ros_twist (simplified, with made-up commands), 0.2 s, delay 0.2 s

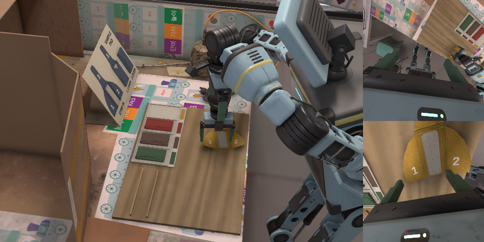R 316 -324 820, 0 1 -100, -99 10 0, 107. L 433 68 1326, 0 0 -100, 0 -100 0, 110. Base. Camera 735 1190 2251, -13 -75 -65, -99 16 3

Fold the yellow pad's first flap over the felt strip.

right_twist: {linear: {x: 0.000, y: 0.004, z: -0.119}, angular: {x: 0.04, y: 0.00, z: 0.04}}
right_gripper: {position: 0.107}
left_twist: {linear: {x: 0.000, y: 0.000, z: 0.000}, angular: {x: 0.00, y: 0.00, z: 0.00}}
left_gripper: {position: 0.110}
cmd_vel: {linear: {x: 0.000, y: 0.000}, angular: {z: 0.00}}
